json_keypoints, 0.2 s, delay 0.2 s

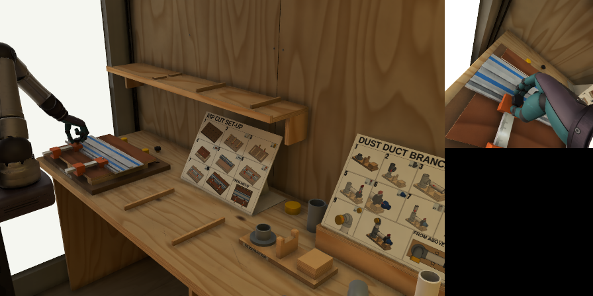R 439 388 98, -1 1 -100, 100 -8 -1, 25, tips 15 25 124, 24 65 126, 6 66 125, -9 41 61, -21 40 56. Base. Camera -327 -1466 811, 62 69 -37, 75 -67 -1
{"arm": {"points": [439.5, 387.1, 217.7, 416.1, 389.9, 97.9, 461.4, 386.3, 97.6], "thumb": [15.2, 25.4, 124.3], "index": [24.0, 65.5, 125.6], "middle": [5.8, 66.2, 124.8], "ring": [-9.5, 41.0, 61.4], "little": [-20.9, 40.3, 55.8]}, "base": [0.0, 0.0, 0.000]}

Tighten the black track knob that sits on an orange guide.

{"arm": {"points": [438.5, 389.5, 218.2, 428.4, 400.0, 98.1, 448.8, 377.7, 98.3], "thumb": [16.4, 29.8, 123.5], "index": [23.5, 63.2, 125.0], "middle": [5.7, 64.0, 124.0], "ring": [-9.6, 41.1, 61.2], "little": [-20.6, 40.3, 55.7]}, "base": [0.0, 0.1, 0.000]}
